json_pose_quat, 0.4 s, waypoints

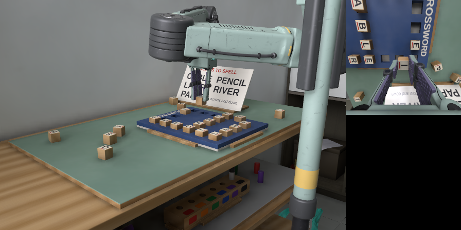R 612 126 93, 1 1 -100, 91 41 1, 25. Base. Camera -401 637 335, 89 -36 -27, -38 -93 -1
{"arm": {"position": [0.612, 0.126, 0.093], "rotation": [0.001, 0.542, 0.840, 0.007], "gripper": 0.025}, "base": [0.000, 0.000, 0.000]}

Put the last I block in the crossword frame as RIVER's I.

{"arm": {"position": [0.603, 0.117, 0.070], "rotation": [0.000, 0.542, 0.841, 0.001], "gripper": 0.016}}
